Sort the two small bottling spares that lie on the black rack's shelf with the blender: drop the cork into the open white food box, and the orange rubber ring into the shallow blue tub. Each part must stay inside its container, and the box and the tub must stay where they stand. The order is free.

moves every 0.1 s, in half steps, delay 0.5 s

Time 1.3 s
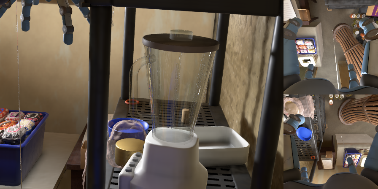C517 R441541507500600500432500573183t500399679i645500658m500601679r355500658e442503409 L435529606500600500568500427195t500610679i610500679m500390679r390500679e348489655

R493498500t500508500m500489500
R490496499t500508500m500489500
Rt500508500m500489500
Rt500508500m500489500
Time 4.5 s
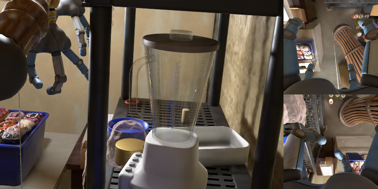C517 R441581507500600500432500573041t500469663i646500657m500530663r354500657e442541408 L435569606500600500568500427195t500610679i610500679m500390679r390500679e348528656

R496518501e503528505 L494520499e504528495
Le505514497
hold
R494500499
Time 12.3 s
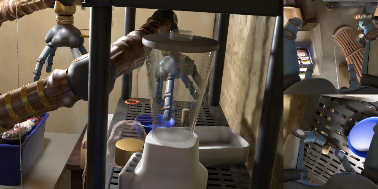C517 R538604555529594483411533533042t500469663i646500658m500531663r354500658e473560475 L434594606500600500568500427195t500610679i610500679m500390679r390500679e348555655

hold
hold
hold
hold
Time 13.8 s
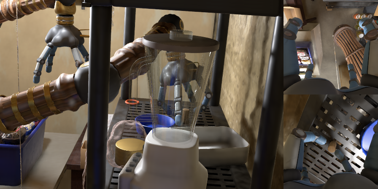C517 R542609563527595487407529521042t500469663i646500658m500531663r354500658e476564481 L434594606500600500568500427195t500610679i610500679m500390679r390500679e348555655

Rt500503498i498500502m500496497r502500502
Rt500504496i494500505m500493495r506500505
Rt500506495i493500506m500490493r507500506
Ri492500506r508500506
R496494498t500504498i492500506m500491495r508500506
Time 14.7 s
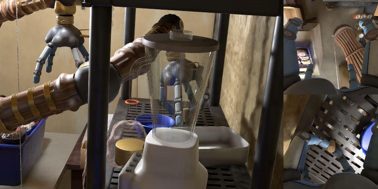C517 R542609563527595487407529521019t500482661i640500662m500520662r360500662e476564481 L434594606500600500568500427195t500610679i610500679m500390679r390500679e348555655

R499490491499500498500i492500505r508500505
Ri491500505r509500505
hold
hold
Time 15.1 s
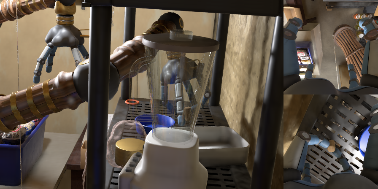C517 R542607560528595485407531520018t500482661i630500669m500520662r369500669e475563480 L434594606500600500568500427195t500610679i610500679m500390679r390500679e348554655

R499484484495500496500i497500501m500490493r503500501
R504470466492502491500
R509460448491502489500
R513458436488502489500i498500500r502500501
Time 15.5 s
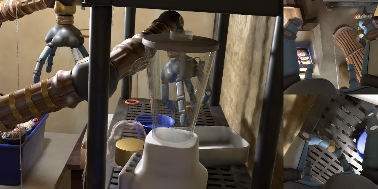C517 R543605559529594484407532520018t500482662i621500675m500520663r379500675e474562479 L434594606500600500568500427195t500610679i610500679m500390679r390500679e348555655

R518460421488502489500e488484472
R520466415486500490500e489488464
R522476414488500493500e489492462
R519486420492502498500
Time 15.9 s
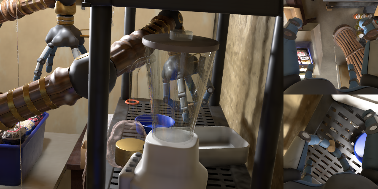C517 R545601554533592480409537519018t500482662i617500677m500520662r383500677e473559478 L434594606500600500568500427195t500610679i610500679m500390679r390500679e348555655

R518498429495502503500
R517506439500502507500
R514510452503502512500
R507510464503502512500
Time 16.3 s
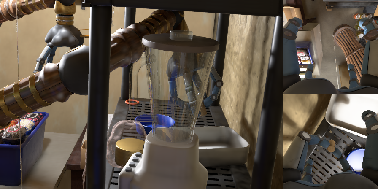C517 R550594536540587471412545516018t500482662i615500677m500520662r385500677e469555469 L434594606500600500568500427195t500610679i610500679m500390679r390500679e348554655

R502506482
R497500495501500502500
hold
hold
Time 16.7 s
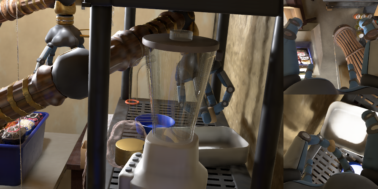C517 R554594521536588469411542516018t500482662i615500677m500520662r385500677e467554461 L434594606500600500568500427195t500610679i610500679m500390679r390500679e348554655

R496502491502500506500
R498510479505502511500
R502516470508504516500
R504516466510504519500
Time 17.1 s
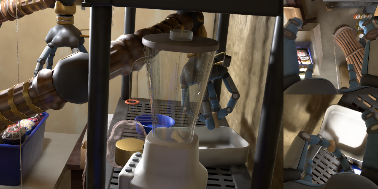C517 R555596517531590471409537517018t500482662i615500677m500520662r385500677e468556459 L434594606500600500568500427195t500610679i610500679m500390679r390500679e348554655

R505516468512506521500
R504518473510506519500
R501518480508506516500
R497518488506508513500
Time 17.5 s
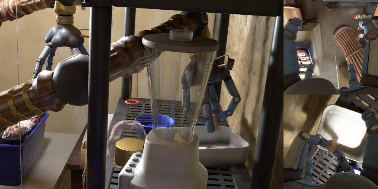C517 R555597515526593473407531519018t500482662i615500677m500520662r385500677e468557459 L434594606500600500568500427195t500610679i610500679m500390679r390500679e348554655

R496516493504508509500t500504498m500489492
R495510496502504506500
R496504498
hold
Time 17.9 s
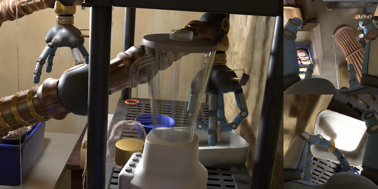C517 R557602508510598480404515525018t500482662i615500677m500520662r385500677e471562459 L434594606500600500568500427195t500610679i610500679m500390679r390500679e348554655

R494498499500500500500
hold
hold
hold
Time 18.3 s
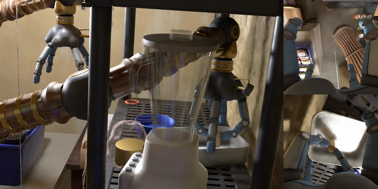C517 R556605507503598483405508529018t500482662i615500677m500520662r385500677e473565460 L434594606500600500568500427195t500610679i610500679m500390679r390500679e347554656

R496494501t500502499m500494496
R496490501t500501500m500499500
R493486507498498497500t500499500m500501500
R490482514494494492500t500498500m500502500
R488476522490490488500t500497499m500502499
R485472529487486484500t500496499i502500499m500503499r498500499
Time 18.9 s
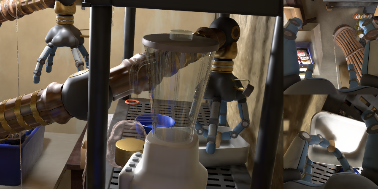C517 R556606507502598483405507529018t500482662i615500677m500520662r385500677e473566460 L434594606500600500568500427195t500610679i610500679m500390679r390500679e347554656

R477470541485482481500t500493500i514500493m500506500r485500492
R466470554484482479500t500502501i531500481m500497500r469500480
R458478571489480483500
R450488584494480487500t500504500m500495500r483500487
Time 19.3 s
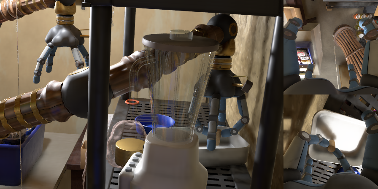C517 R556604508505598481404511527021t500480662i615500677m500521663r385500677e472564460 L434594606500600500568500427195t500610679i610500679m500390679r390500679e347554656

R446496588500482493500m500499500
R447500590506484498500t500502499i499500500m500496498r500500499
R447504587509486503500t500502500i500500499m500498500r499500499e515514538
R446506586510488508500t500501500i500500499m500498499r500500501e519520543
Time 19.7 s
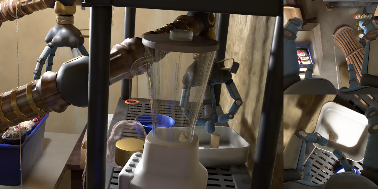C517 R553598517521593472404526513030t500475662i629500670m500525663r371500670e469558461 L434594606500600500568500427195t500610679i610500679m500390679r390500679e347554656

R445506587510488512500t500503498i496500503m500495497r504500504
R445508587512488514500t500501500i501500500m500499500r501500501
R445510587511490517500t500502499i499500501m500497498r502500501
R446508586509492518500t500503498i494500505m500495497r503500503
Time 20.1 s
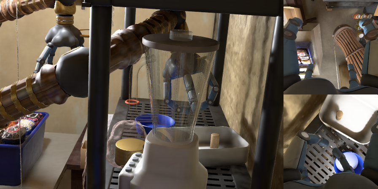C517 R543596536531591474405532500021t500480662i645500658m500520662r355500658e469555466 L434594606500600500568500427195t500610679i610500679m500390679r390500679e348554655

R448508585509492518500t500499501i501500499m500502502r495500496
R450510581509492521500t500498502r495500496
R454510571507492522500r495500495
R458508564506492520500r498500498
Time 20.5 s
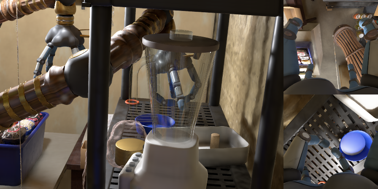C517 R532599555526595484404525493014t500483661i643500660m500516660r357500661e472558474 L434594606500600500568500427195t500610679i610500679m500390679r390500679e348554655

R463508556507494517500i501500499r498500498
R467508548505496516500r497500497
R470508539504496514500r495500496
R475506531502496511500
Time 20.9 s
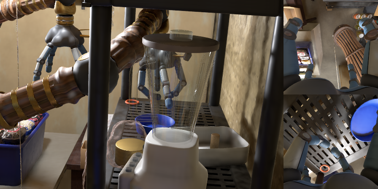C517 R520601574513599491401512488014t500483662i643500660m500516661r356500659e474561487 L434594606500600500568500427195t500610679i610500679m500390679r390500679e348554655

R485502517502498506500r497500497
hold
hold
hold
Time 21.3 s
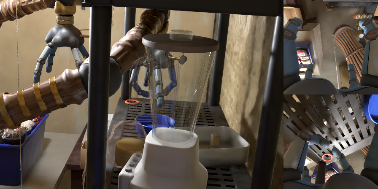C517 R513604587500600496401499484017t500482663i645500658m500518663r357500660e476565498 L434594606500600500568500427195t500610679i610500679m500390679r390500679e348554655

hold
R489502517506500501500
R483506535509498503500
R475514545509498511500
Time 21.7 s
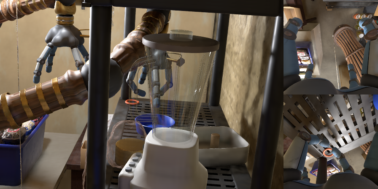C517 R510605592494600497402494482017t500482663i646500658m500518663r354500657e476567502 L434594606500600500568500427195t500610679i610500679m500390679r390500679e348554655

R471520548505500516500
R469520537498504516500
R472514523492506510500
R479520509
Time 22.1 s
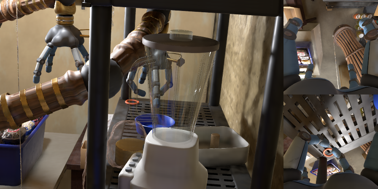C517 R509605593494600498402494482017t500482663i646500658m500518663r354500657e476567502 L434594606500600500568500427195t500610679i610500679m500390679r390500679e348554655

R487528502
R496526498
R497518499501500502500
R496508501
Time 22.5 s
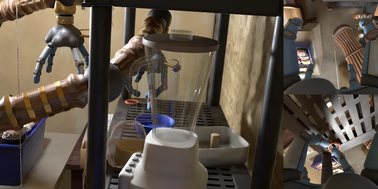C517 R504609602484599502403485482017t500482663i646500658m500518663r354500657e476572509 L434594606500600500568500427195t500610679i610500679m500390679r390500679e348554655

hold
Rt500498502
Rt500498503
Rt500500502m500498500
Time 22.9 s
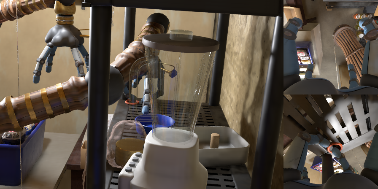C517 R502615604483598499403483484017t500482663i646500658m500518663r354500657e477574510 L434594606500600500568500427195t500610679i610500679m500390679r390500679e348554655

Rt500503502m500495500
hold
Rt500503502m500495500
Rt500503502m500501500
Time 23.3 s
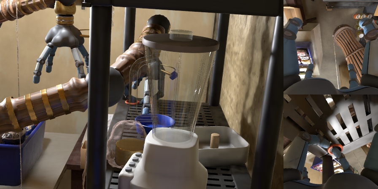C517 R502615604482598500403482484015t500483661i646500658m500518663r354500657e477575510 L434594606500600500568500427195t500610679i610500679m500390679r390500679e348554655

Rt500503501
Rt500499500m500497498r501500501
Rt500499499i495500504m500492496r505500505
Rt500501498i492500506m500489494r507500506
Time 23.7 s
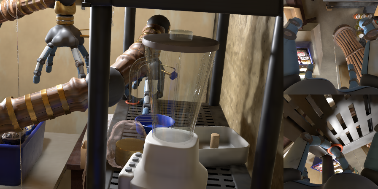C517 R502615604482598500403482484007t500487661i646500658m500514663r354500657e477575510 L434594606500600500568500427195t500610679i610500679m500390679r390500679e348554655

Ri492500506m500491495r508500506
Rt500503498i492500506r508500506
R497494499i492500506m500493495r508500506
R497484499r508500505
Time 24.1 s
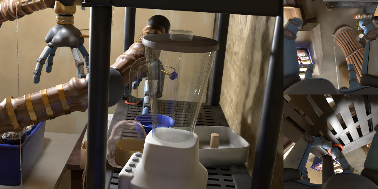C517 R502616604482598500403482484005t500490661i646500658m500514663r354500658e477575510 L434594606500600500568500427195t500610679i610500679m500390679r390500679e348554655

R496474501t500504498i492500506r508500505
R494470502i492500505r508500505
R496478501t500504497i492500505r508500505
Ri492500505m499492495r509500505
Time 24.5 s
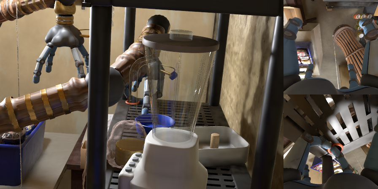C517 R502615604482598499403482484004t500488661i640500662m500512662r364500665e477575510 L434594606500600500568500427195t500610679i610500679m500390679r390500679e348554655

R496498498i492500505r508500504
Ri492500504
Ri492500504r505500502
Ri493500503
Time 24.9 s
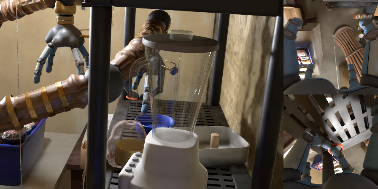C517 R502611604482598500403482484004t500488662i630500669m500512663r373500671e476573511 L434594606500600500568500427195t500610679i610500679m500390679r390500679e348554655

hold
R494500499
hold
hold
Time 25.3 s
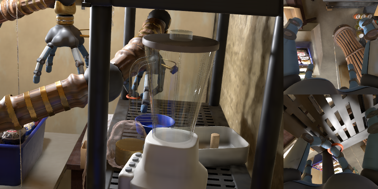C517 R502610604482598500403482484004t500488662i621500674m500512663r382500676e476572511 L434594606500600500568500427195t500610679i610500679m500390679r390500679e348554655

hold
R500490488500508500500
R503480476500516500500
R506472465500522500500
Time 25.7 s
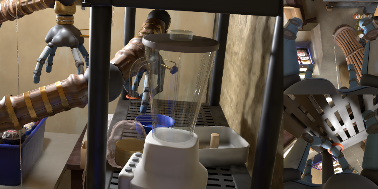C517 R502610604482598500403482484004t500488662i616500677m500512663r384500677e476572511 L434594606500600500568500427195t500610679i610500679m500390679r390500679e348554655

R506470455500526500500
R507470442501532502500
R509470434502534503500
R508476425503536505500
R510482417503536508500
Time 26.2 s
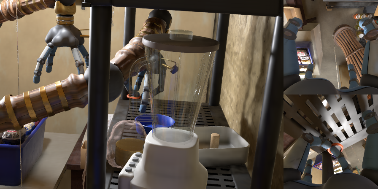C517 R503609601482598501402482490004t500488662i616500677m500512663r384500677e476571508 L434594606500600500568500427195t500610679i610500679m500390679r390500679e348554655

R513486407501534509500
R514492402500534507500
R519496399497532507500
R523496401494528506500
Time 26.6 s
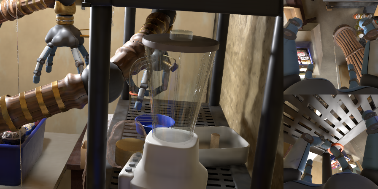C517 R505603590482598506403481512004t500488662i616500677m500512663r384500677e477568495 L434594606500600500568500427195t500610679i610500679m500390679r390500679e348554655

R524498410489524502500
R522500421484520498500
R516502437483516497500
R511504452484512494500
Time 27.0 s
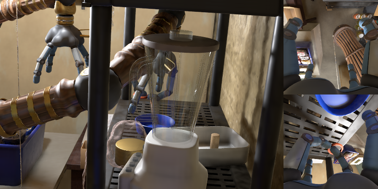C517 R509600570480597513410476538004t500488662i616500677m500512663r384500677e476567474 L434594606500600500568500427195t500610679i610500679m500390679r390500679e348554655

R508506466485508491500
R505504478487506492500
R500502488492504496500
hold
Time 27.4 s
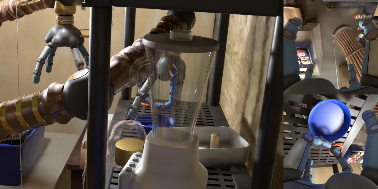C517 R515600550480597510420478556004t500488662i616500677m500512663r384500677e473565460 L434594606500600500568500427195t500610679i610500679m500390679r390500679e348555655

hold
hold
hold
Rt500505496m499493495
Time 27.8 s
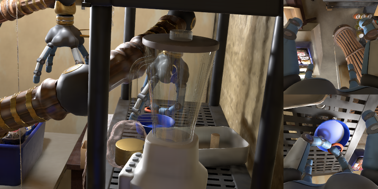C517 R517602541486599501424488563004t500488662i616500677m500512663r384500677e470562457 L434594606500600500568500427195t500610679i610500679m500390679r390500679e348555655

R494498502
hold
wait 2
R503496498498502494500
R511496495495504489500
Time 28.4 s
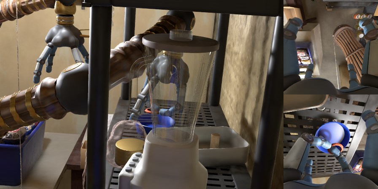C517 R518602541486599500424489564004t500488662i616500677m500512663r384500677e470562457 L434594606500600500568500427195t500610679i610500679m500390679r390500679e348554655

R508504494491504487500
R504512495488504486500
R499518498490506488500
R496520501491506489500
R494518502492504491500
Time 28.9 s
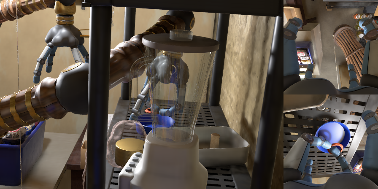C517 R518602541488599500424491565004t500488662i616500677m500512663r384500677e470561457 L434594606500600500568500427195t500610679i610500679m500390679r390500679e348554655

R494514502494502494500t500504497m499495496
Rt500501499m500498499
R494498499499500498500t500499500m500501500
Rt500498500
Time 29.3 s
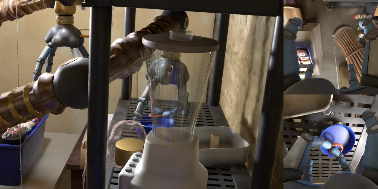C517 R520605539497600493426503568004t500488662i616500677m500512663r384500677e469559458 L434594606500600500568500427195t500610679i610500679m500390679r390500679e348554655

R496498501t500498500m500502500
Rt500494500i510500495m500506500r490500495
R496498501t500490501i520500489m500511500r481500489
Rt500492501r480500488
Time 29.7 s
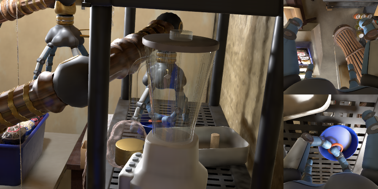C517 R520608540501599488428509569004t500488662i616500677m500512663r384500677e469558458 L434594606500600500568500427195t500610679i610500679m500390679r390500679e348555655

Ri515500490m500506500r481500487
Ri512500491r487500490
Ri510500493r492500494
Ri507500495r495500496
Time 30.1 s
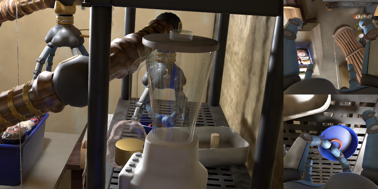C517 R520608539501599488428509569009t500485662i617500676m500514663r383500676e469558458 L434594606500600500568500427195t500610679i610500679m500390679r390500679e348554655

Ri504500497r497500498
hold
hold
R486488497498502494500
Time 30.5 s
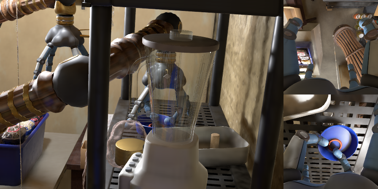C517 R520608539501599488428509569026t500477663i638500664m500523663r360500662e468558458 L434594606500600500568500427195t500610679i610500679m500390679r390500679e348554655

R474478493495504489500
R463470488492504484500
R455470486490504478500e483480489
R447474485490504473500e488490482
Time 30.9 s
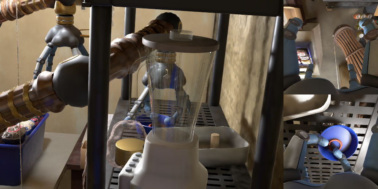C517 R520608539501599488428509569026t500477663i646500658m500523663r354500658e468558458 L434594606500600500568500427195t500610679i610500679m500390679r390500679e348554655

R442480485490502471500t500497500m500503500e483486478
R436482482495500470500t500491500m500508500e485496469
R427480481499498469500t500488503m500514505e484502461
R427472476504496473500t500485510m500517512e474492457
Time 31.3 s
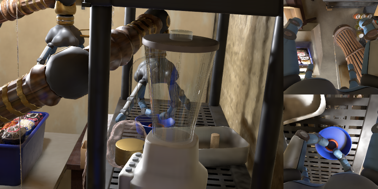C517 R516604538511598483431519570026t500477663i646500658m500523663r354500658e465553456 L434594606500600500568500427195t500610679i610500679m500390679r390500679e348554655

R430462477506496480500t500486514m500512512e468484459
R439460480507496486500m500509510
R448462484506496491500t500495506
R461466488506496494500
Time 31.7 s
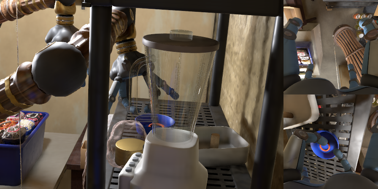C517 R504600534533592478439538569036t500472663i646500657m500527663r354500658e460550449 L434594606500600500568500427195t500610679i610500679m500390679r390500679e348555655

R470472491504498495500
R481484493t500500499
hold
hold
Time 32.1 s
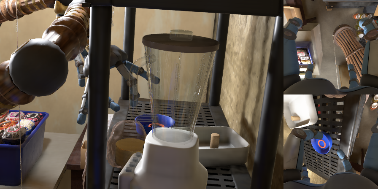C517 R490592529548586484443544569068t500456677i646500657m500543676r354500658e453547439 L434594606500600500568500427195t500610679i610500679m500390679r390500679e348555655

hold
hold
hold
hold
